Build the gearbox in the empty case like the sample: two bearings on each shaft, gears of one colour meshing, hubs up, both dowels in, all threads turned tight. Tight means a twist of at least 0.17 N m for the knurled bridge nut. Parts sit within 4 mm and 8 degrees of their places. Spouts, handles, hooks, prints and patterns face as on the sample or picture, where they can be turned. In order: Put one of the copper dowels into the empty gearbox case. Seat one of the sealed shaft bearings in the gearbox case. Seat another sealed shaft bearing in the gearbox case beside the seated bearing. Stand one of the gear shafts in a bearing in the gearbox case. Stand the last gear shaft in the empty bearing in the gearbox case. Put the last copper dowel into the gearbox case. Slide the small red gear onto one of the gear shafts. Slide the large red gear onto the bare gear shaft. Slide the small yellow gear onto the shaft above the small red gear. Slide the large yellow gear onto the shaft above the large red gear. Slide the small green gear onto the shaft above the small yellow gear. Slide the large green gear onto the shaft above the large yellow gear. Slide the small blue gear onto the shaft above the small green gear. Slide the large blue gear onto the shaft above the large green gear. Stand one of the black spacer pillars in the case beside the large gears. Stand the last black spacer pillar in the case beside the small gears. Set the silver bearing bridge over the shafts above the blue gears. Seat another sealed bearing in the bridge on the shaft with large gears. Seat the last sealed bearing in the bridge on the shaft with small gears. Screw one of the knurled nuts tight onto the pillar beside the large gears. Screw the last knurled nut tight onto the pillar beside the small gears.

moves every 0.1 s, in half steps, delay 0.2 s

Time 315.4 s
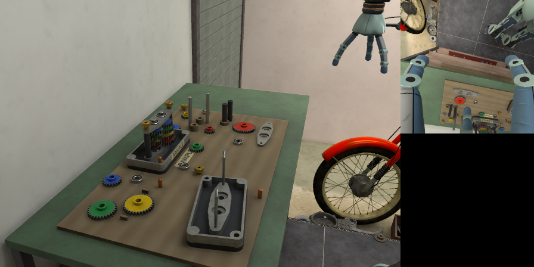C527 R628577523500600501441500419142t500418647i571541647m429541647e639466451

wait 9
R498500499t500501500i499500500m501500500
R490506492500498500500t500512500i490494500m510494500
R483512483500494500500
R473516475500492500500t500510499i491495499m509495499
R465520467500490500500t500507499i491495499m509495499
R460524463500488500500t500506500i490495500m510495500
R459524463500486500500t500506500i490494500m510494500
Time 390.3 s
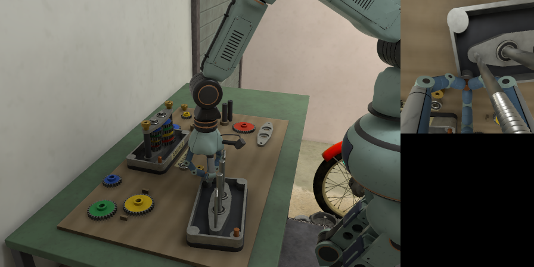C527 R503636451501600499428500431007t500488631i509505632m490506631e550500460

R499472502t500492500i508504500m494504500
R500446506500498500500t500493501i509505501m493504501
R502422516500494500500t500496501i506503501m495503501
R503410531500492500500t500499501
R503420555500486500500m499500501
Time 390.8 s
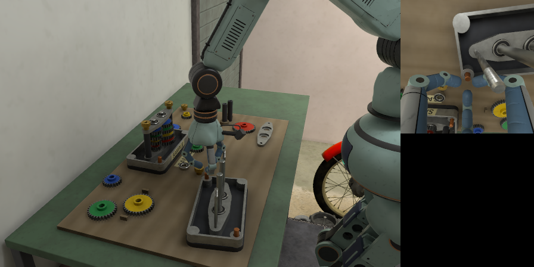C527 R503625453501600499429500429025t500479632i518510632m483510632e555493461

R503438576500480500500
R505470592500476500500
R507498599500474500500
R506518603500472500500
R506528603502472501500
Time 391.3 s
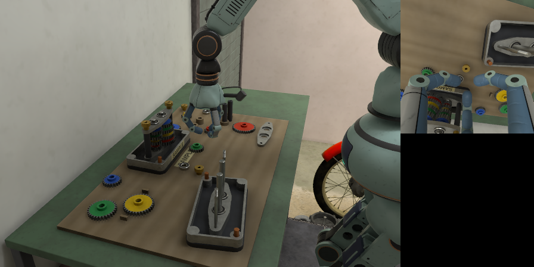C527 R505613477500600499446499416025t500479632i518510632m482510633e563485472

R504532600502474501500
R505532598502474501500
R504534600502472501500
R506534601502472501500
R506534603502474501500
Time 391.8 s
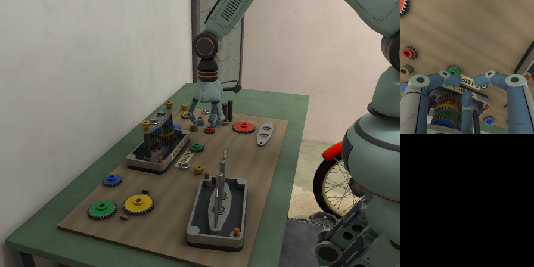C527 R506620502500600499468499405025t500479632i518510632m482510633e560491487

R506532601500474500500
R506532601500472500500
R505532598502474501500
R503528581502478501500
R502520561502484501500
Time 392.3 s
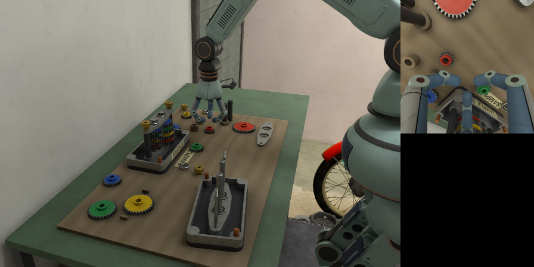C527 R507630533500600499495499400025t500479632i518510632m482510633e558502503

R502510533502492501500
R503504510
R500500500
hold
hold
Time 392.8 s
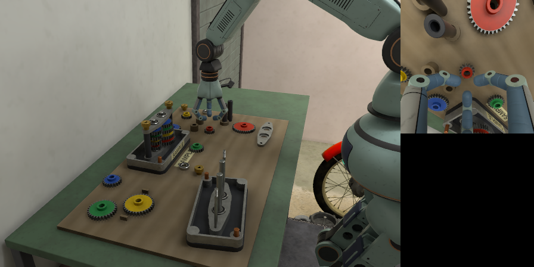C527 R508632539500600500500500400025t500479632i518510632m482510633e558506507

hold
R498524499499500502500t500495500i504503500m496502500
R498548499501500503500
R500552500
R500540500
R500522500
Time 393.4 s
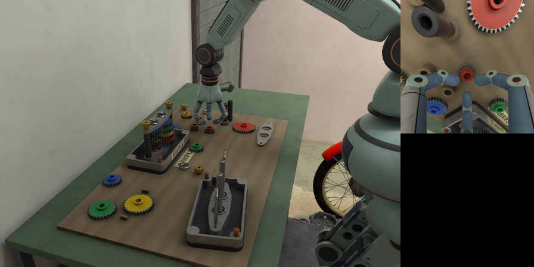C527 R507639539499600500500500400033t500475632i521512632m479512633e556511508

R500508500
hold
hold
Rt500506500i496498500m505498500
hold
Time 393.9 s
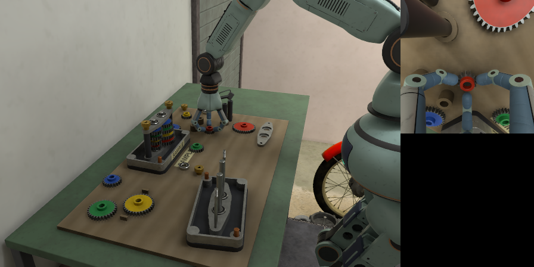C527 R507643539499600500500500400035t500474632i522513632m478512633e555513509

Ri496498500m505498500
Rt500503500i496497500m505497500
Rt500503500i496497500m504497500
Rt500503500i496497500m504497500
Rt500502498i495497497m505497496
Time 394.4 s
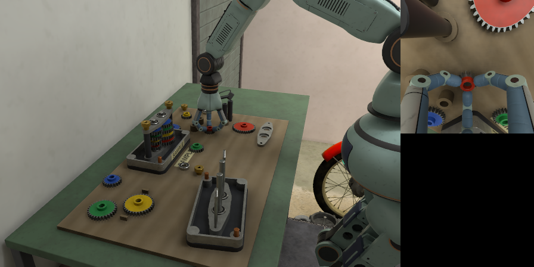C527 R507643539499600500500500400021t500481633i517510633m485509633e555513509

Rt500510493i485492489m515491488
Rt500517487i477487479m523487478
Rt500518486i476486477m524486477
R500498500i477486478m525487477
R501488498
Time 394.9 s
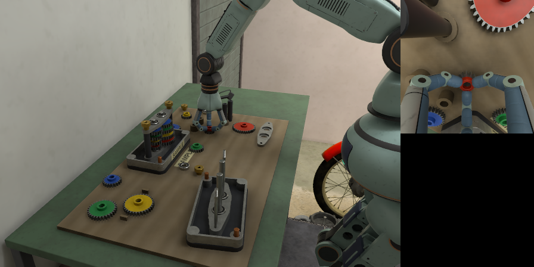C527 R507643539499600500500500400019t500482632i515509632m485507632e555513509

R500476494
R502462479500498500500
R502448462500496500500
R501442441500494500500
R502440422500492500500
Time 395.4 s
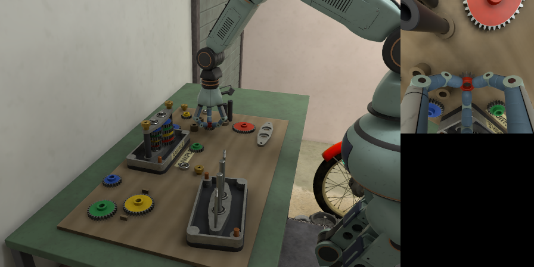C527 R508633533498600501502501400019t500482632i515510632m485508632e557506505

R504446412498492499500
R505452408498492499500
R503456407500490500500
R502458405500490500500
R503462403499492497500i478485478m525488477
